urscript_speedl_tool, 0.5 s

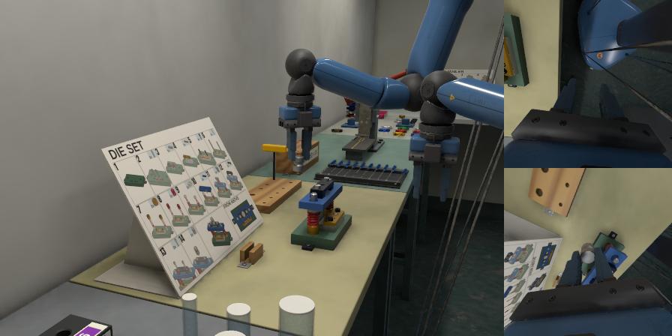R 117 277 1225, 0 100 0, 96 0 27, 27. L 384 318 1032, 0 100 0, 92 0 -40, 44. Base. Camera 450, 0 25 97, 100 0 0

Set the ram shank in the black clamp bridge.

speedl(in_tool([-0.163, 0.024, -0.031, -0.01, 0.00, -2.16]), a=5) # right
rq_move(255) # right
speedl(in_tool([0.000, 0.000, 0.000, 0.00, 0.00, 0.00]), a=5) # left
rq_move(136) # left
set_base([0.000, 0.000, 0.000])
